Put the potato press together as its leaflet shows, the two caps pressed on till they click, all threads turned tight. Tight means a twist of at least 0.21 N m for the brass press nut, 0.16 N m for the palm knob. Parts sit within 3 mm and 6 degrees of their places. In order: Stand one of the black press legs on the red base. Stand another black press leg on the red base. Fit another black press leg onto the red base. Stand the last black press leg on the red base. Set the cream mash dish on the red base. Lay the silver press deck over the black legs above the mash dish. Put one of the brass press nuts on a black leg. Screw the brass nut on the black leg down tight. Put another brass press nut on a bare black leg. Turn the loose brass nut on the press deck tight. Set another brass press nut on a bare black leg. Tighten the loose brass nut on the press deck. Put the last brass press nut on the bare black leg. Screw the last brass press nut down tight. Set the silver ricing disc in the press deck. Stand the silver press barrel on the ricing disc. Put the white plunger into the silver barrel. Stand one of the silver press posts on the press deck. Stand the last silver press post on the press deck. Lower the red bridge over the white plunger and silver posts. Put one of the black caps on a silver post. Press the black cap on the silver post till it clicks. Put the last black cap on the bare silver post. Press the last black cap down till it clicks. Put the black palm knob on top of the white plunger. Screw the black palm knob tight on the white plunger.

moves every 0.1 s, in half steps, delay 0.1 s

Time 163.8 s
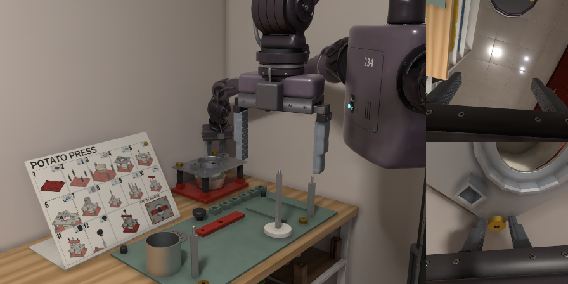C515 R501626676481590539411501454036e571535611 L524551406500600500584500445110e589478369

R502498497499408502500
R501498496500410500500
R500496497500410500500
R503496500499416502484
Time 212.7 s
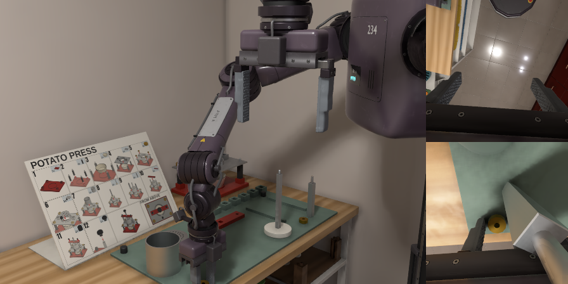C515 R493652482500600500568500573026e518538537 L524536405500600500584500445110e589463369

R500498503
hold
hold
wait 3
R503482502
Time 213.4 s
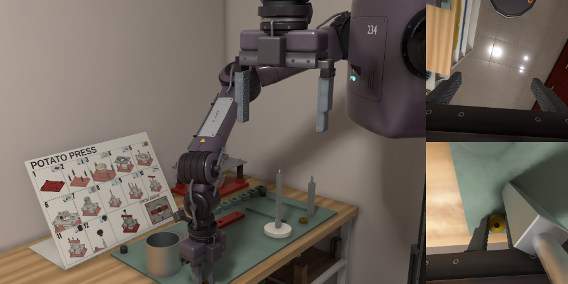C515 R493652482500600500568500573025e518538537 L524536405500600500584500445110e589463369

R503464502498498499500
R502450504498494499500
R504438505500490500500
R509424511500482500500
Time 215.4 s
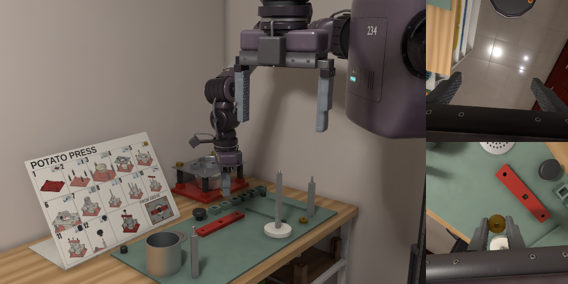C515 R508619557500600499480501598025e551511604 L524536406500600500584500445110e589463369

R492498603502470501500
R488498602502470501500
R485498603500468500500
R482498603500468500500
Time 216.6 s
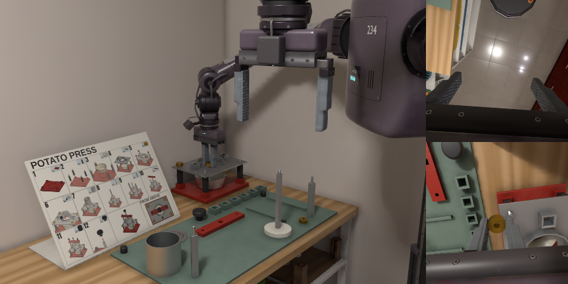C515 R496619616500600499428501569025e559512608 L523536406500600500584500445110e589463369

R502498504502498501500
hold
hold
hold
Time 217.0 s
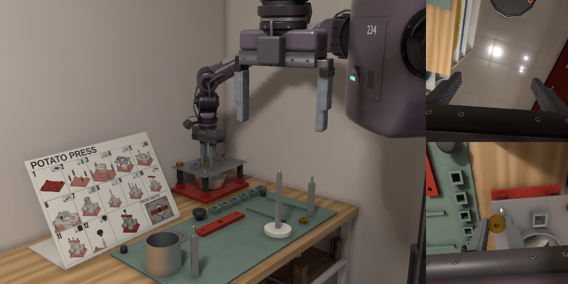C515 R495619618500600500427500568025e559512608 L524536406500600500584500445110e589463369

hold
R502498497
R502498494
hold
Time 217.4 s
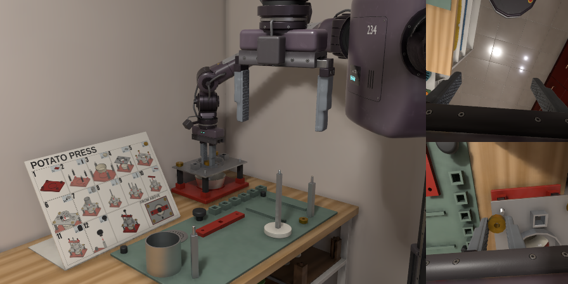C515 R495619617500600500427500568025e559512608 L523536406500600500584500445110e589463369

hold
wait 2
R500502500
R496506502501500498500
R496506502
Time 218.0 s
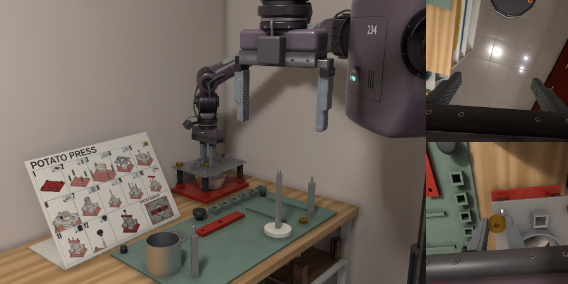C515 R495620618500600500427500568025e558512607 L524536406500600500584500445110e589463369

R497506500
R497506500
R496506502
R496506502502500501500
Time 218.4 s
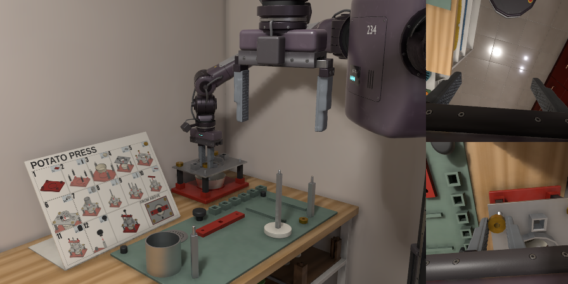C515 R493622618501600500427501568025e555513606 L523536406500600500584500445110e589463369

R500506500
R504508498
R504508498
R501508498
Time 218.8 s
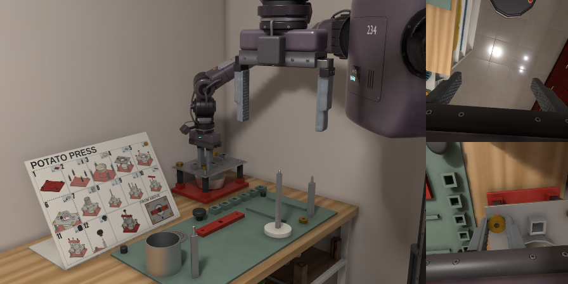C515 R493624619501600501427500568025e554514605 L523536406500600500584500445110e589463369

R501508498
R504508498
R504506498
hold
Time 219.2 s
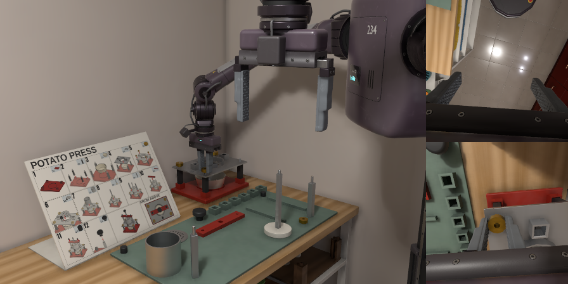C515 R493627619500600501427500568025e554515605 L523536406500600500584500445110e589463369

hold
hold
R504500498500546500504
R504500498500592500500
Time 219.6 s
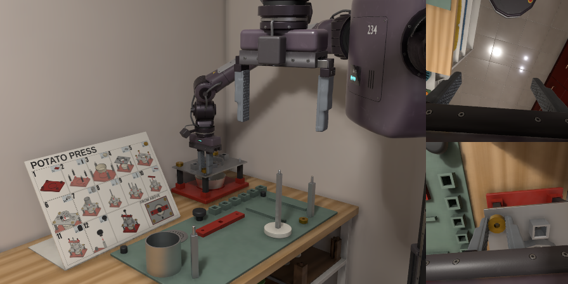C515 R493627619500600501430500571025e554515605 L524536406500600500584500445110e589463369

R504500498500608500500
R502500497501610498500
R502500497501610498500
R504500498500610500500
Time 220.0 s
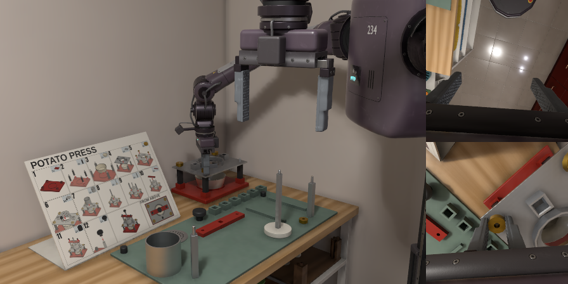C515 R493627618501600500513500599025e554517605 L524536406500600500584500445110e589463369

R504500498500612500500e497504498
R504500498500612500500
R502500497501610498500
R502500497501610498500
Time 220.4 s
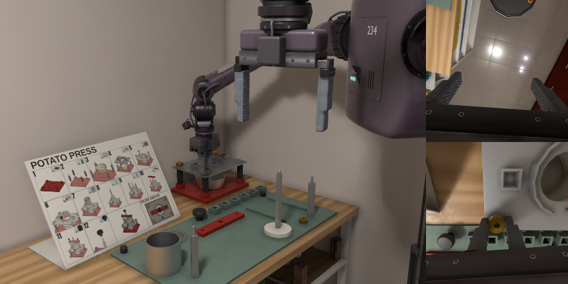C515 R493627618501600500576500565025e555519605 L524536406500600500584500445110e589463369

R502500497500610500500
R504500498500610500500
R504500498498608499500
R504500498498608499500
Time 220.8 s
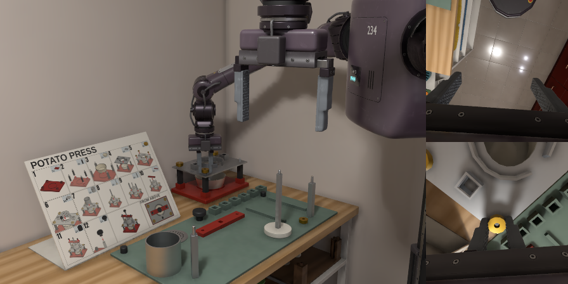C515 R492627618500600500598500478025e556521605 L523536406500600500584500445110e589463369

R502500497498610499500
R502500497500610500500
R504500498500610500500e494504498
R504500498498610499500
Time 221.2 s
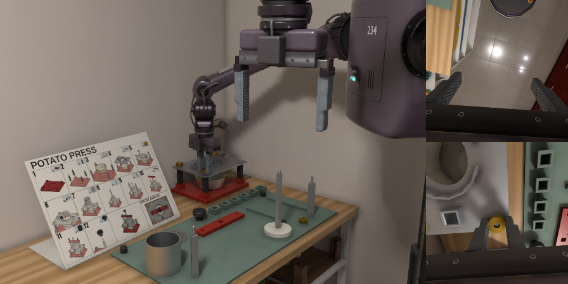C515 R492627619500600500558500419025e557522606 L524536406500600500584500445110e589463369

R504500498498608499500
R504500498498608499500
R504500498500610500500
R504500498500610500500
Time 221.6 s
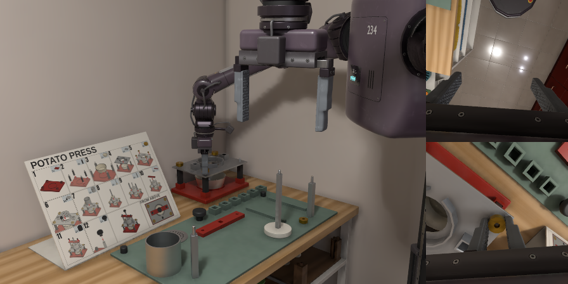C515 R492627619500600500480500402025e558523606 L523536406500600500584500445110e589463369

R504500498500610500500
R504500498500610500500
R502500497500610500500e491506496
R502500497500602500511
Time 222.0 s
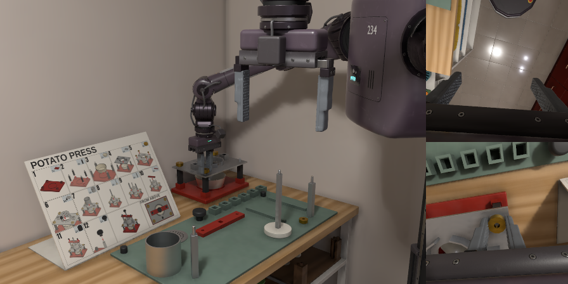C515 R493627619500600501414500449025e558525605 L523536406500600500584500445110e589463369

R502500497500566500500
R504500498500526500500
R502500497499506502500
hold
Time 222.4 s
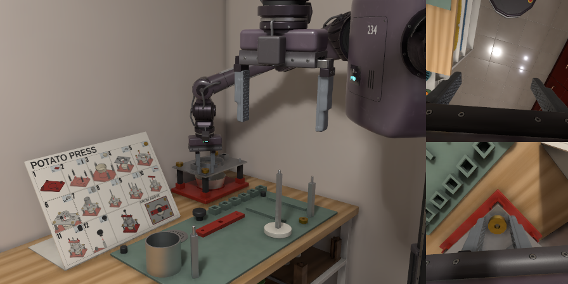C515 R493627619500600500401500487036e558525605 L523536406500600500584500445110e589463369

R501496498500500500500
hold
hold
R504498498
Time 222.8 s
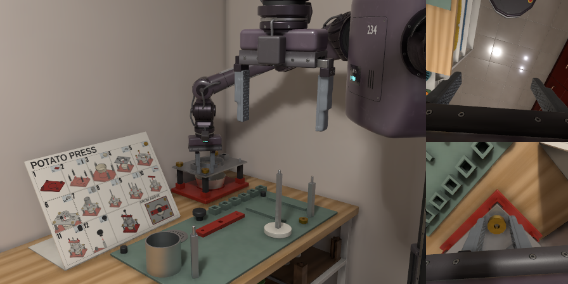C515 R493627619500600500401500487036e558525605 L523536406500600500584500445110e589463369

hold
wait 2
R501496498500456500500
R501494498500412500500
R501496498500398500500
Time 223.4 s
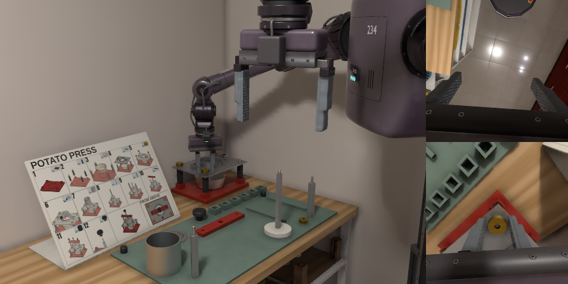C515 R492627619500600500410500457036e558525605 L523536406500600500584500445110e589463369

R504498498500396500500
R502498497499396502500
R502496497499396502500
R502496497500396500500
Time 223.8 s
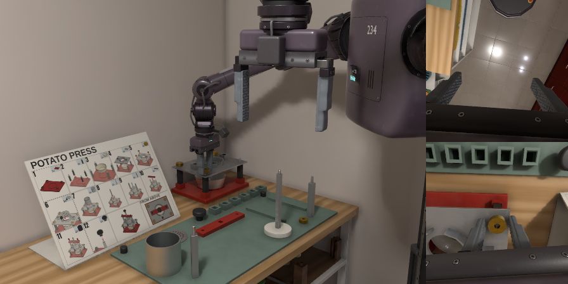C515 R493627619500600500467500406036e558524606 L523536406500600500584500445110e589463369

R502498497500396500500e488492496
R502498497500396500500
R500496497500394500500
R502498497500396500500
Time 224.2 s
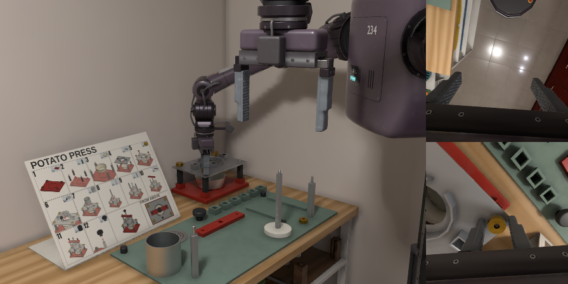C515 R492627619500600499535499406036e556522605 L523536406500600500584500445110e589463369

R504498498499396502500
R504498498499396502500
R504498498500396500500
R502498497500396500500
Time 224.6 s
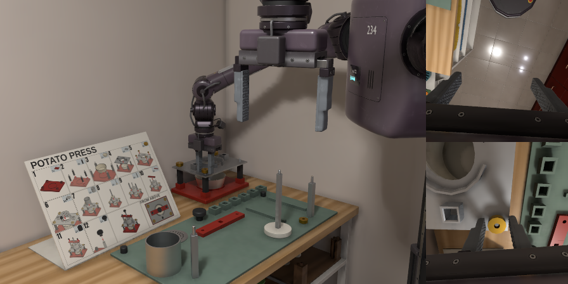C515 R493627618501600499595499468036e556521605 L524536406500600500584500445110e589463369

R502496497500396500500e489488495
R504498498500396503500
R503498500500396503500
R506498499500396500500
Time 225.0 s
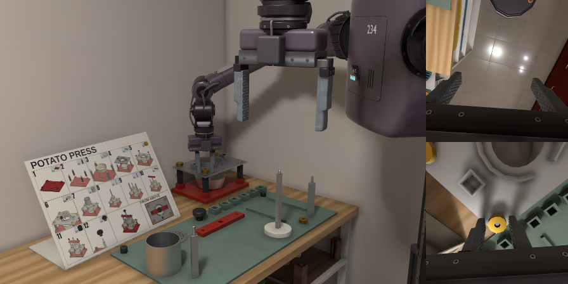C515 R493627618501600499593500536036e555519605 L523536406500600500584500445110e589462369

R502496497500396500500
R503498500500396500500
R501498498500396500500
R503496500500396500500
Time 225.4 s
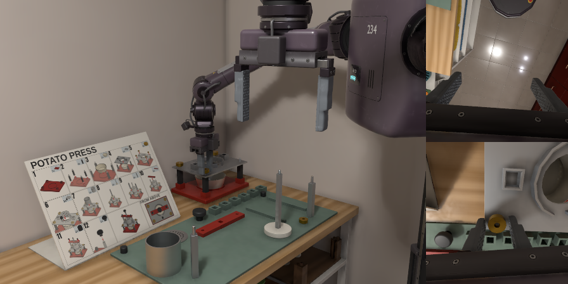C515 R493627619501600500541500591036e554518605 L524536406500600500584500445110e589462369

R503496500500396500500
R503498500499396502500e492490497
R501498498499396502500
R503496500500396500500
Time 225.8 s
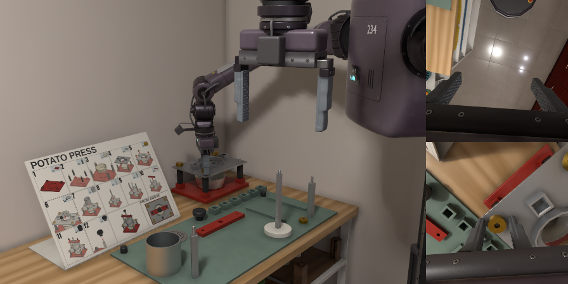C515 R493627619501600500464500593036e554516605 L523536406500600500584500445110e589463369

R504498498500402500484
R502498497500436500500
R501498498500482500500
R501498498500538500500
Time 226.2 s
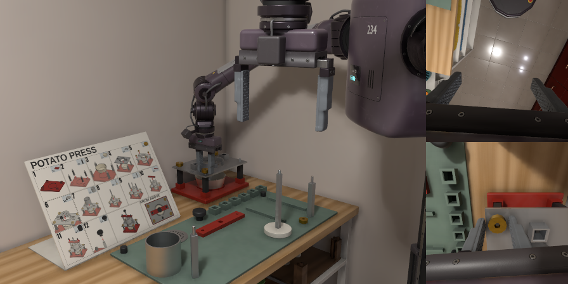C515 R493627619501600501419500559028e553515605 L523536406500600500584500445110e589463369

R504500498500582500500
R504500498500600500500e497506498
R504500498500604500494
R504500498501606498500
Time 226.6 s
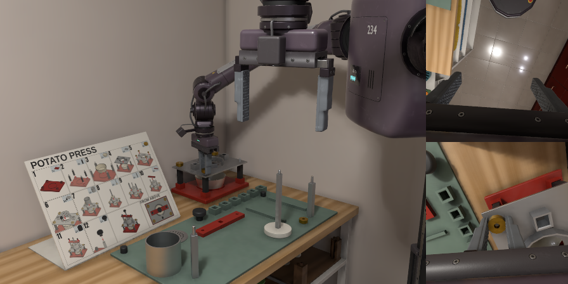C515 R493627619501600500466500594025e554516605 L524536406500600500584500445110e589463369

R505500496501606498500
R505500496501604498500
R505500496500604500500
R505500496500604500500
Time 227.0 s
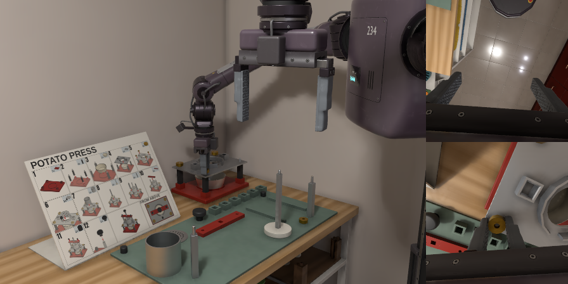C515 R493627619501600500543500590025e555518605 L523536406500600500584500445110e589463369

R504500498501604498500
R502500497500604497500e490508493
R502500497500604497500
R504500495501604498500
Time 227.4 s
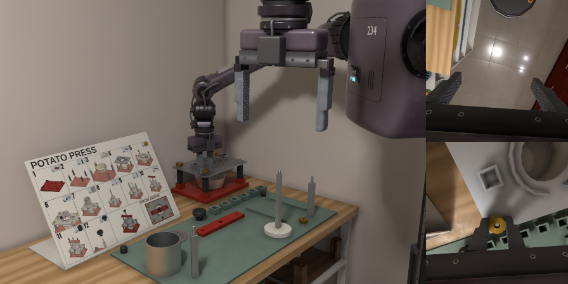C515 R492627619501600499594500533025e555520605 L523536406500600500584500445110e589463369

R505500496500604500500
R504500498498604499500
R504500498498604499500
R502500497498606499500
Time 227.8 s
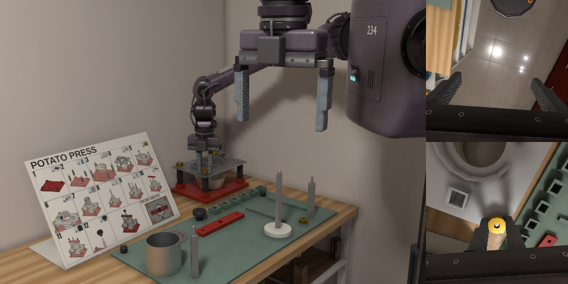C515 R492627619500600500585500448025e557522605 L524536406500600500584500445110e589463369

R502500497498604499500e494504495
R502500497498604499500
R502500497500604500500
R502500497500604500500
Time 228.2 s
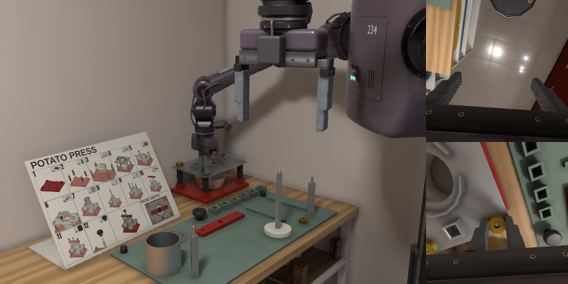C515 R492627619500600500532500405025e557522606 L524536406500600500584500445110e589463369

R502500497498604499500
R504500498498604499500
R504500498500604500500
R504500498500606500500
